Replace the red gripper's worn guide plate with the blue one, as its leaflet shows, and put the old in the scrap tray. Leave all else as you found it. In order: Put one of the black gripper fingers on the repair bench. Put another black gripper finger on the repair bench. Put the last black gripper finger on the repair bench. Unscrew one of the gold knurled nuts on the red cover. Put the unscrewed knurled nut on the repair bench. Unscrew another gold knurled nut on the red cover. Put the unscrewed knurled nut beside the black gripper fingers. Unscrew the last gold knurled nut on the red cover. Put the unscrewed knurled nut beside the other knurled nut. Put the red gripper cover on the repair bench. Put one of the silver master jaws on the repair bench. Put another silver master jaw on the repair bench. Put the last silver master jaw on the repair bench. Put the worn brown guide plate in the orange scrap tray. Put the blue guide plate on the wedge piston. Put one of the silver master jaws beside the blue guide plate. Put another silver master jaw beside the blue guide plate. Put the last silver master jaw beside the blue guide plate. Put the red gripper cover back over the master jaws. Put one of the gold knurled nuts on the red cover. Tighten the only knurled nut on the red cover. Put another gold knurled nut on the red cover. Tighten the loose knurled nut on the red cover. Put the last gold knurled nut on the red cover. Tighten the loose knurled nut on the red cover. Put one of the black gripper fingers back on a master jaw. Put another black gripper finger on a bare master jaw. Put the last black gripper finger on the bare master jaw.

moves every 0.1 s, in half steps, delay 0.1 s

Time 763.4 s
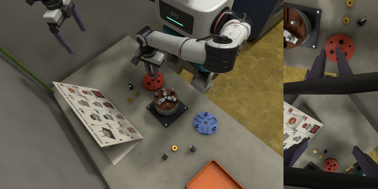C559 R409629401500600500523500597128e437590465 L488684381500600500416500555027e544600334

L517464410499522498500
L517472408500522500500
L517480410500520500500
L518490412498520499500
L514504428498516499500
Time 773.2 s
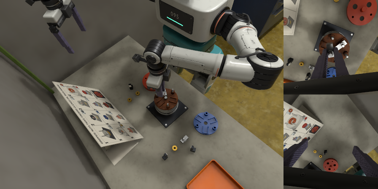C559 R409629401500600500523500597128e437590465 L495672350501600500535500594017e565606324

L402546514
L410558512
L420572511
L432584510
L450594507
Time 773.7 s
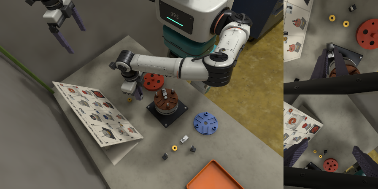C559 R408629401500600500523500597128e437590465 L471683353501600500535500594017e540612331

L466600503
L480590501
L492572500
L498548501
L500530500500500500500
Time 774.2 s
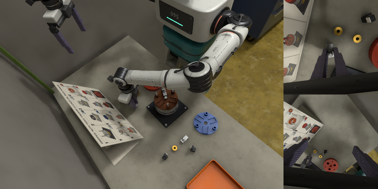C559 R408629401500600500523500597128e437590465 L460708355500600500535500594017e530625335

L501514498
hold
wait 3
L500502500500500500515
L500502500500500500510
hold
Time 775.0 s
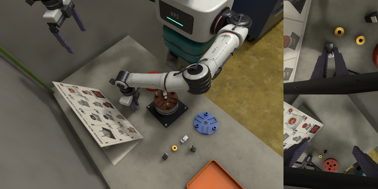C559 R409629401500600500523500597128e437590465 L460714355500600500535500594017e530627335

hold
hold
hold
L500496500
L500482500
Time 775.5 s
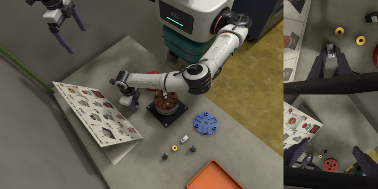C559 R409629401500600500523500597128e437591465 L460714355500600500535500594027e530627335

L500464500500502500500
L502446501500508500500
L504434501500518500500e508460500
L511430501500528500500
L519432503499534498500
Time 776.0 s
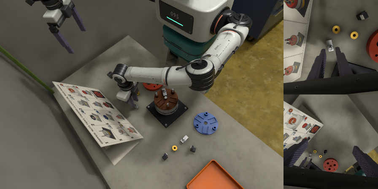C559 R409629401500600500523500597128e437590465 L460703355499600500542500591027e532621334

L532438502499536498500
L538444504500536500500
L547450504500534500500
L551454505501536498500
L555460504501536498500
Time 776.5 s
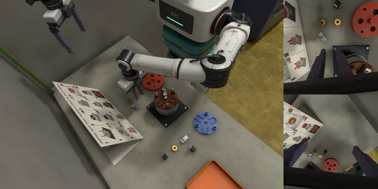C559 R409629401500600500523500597128e437590465 L471685356499600499572501569027e540612331

L559464505499536498500
L564470506499536498500
L566476507502536499500
L568484507501536498500
L566490505499534498500
